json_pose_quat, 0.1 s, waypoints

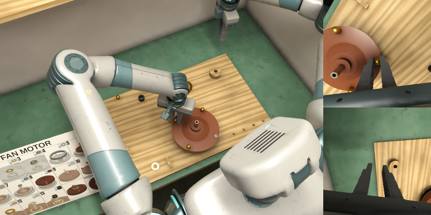R 680 -329 177, 0 0 -100, -98 22 0, 27. L 446 -7 84, 0 0 -100, 68 73 0, 15. Base. Camera 21 214 1128, 42 -16 -89, -41 -91 -3
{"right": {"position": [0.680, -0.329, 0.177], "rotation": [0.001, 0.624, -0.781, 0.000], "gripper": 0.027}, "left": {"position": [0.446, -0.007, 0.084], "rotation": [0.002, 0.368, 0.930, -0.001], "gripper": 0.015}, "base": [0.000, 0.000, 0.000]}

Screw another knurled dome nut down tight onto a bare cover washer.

{"right": {"position": [0.679, -0.329, 0.177]}, "left": {"rotation": [0.000, 0.697, 0.717, 0.001], "gripper": 0.000}}
